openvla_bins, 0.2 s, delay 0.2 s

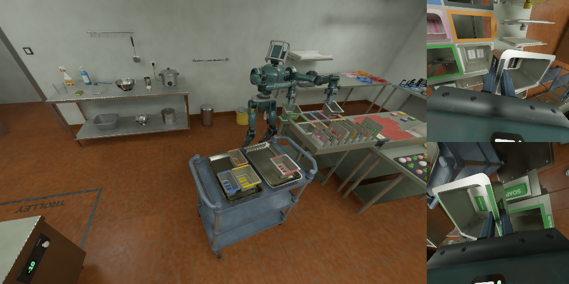R 769 -371 1713, -3 95 32, -1 -32 95, 13. L 1042 -358 1528, -2 95 31, 0 31 -95, 13. Base. Camera 1882, 3 -76 -64

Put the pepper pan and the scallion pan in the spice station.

128 128 128 128 128 128 0 128 128 128 128 128 128 0 124 147 142
